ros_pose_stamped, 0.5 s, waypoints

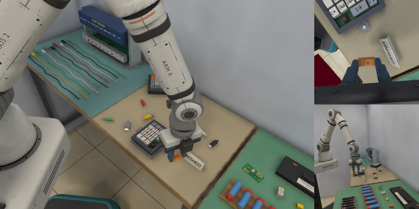R 131 -460 893, 0 0 -100, 47 -88 0, 35. Base. Camera -259 -408 1479, 72 3 -69, 9 -100 4
pose: {position: {x: 0.1306, y: -0.4600, z: 0.8929}, orientation: {x: 0.970, y: 0.245, z: 0.002, w: 0.000}}
gripper: {position: 0.0347}
base: {forward: 0.0000, left: 0.0000, turn_left: 0.000}

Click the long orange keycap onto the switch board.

pose: {position: {x: 0.1898, y: -0.3866, z: 0.8829}, orientation: {x: 0.901, y: 0.434, z: 0.003, w: -0.002}}
gripper: {position: 0.0321}
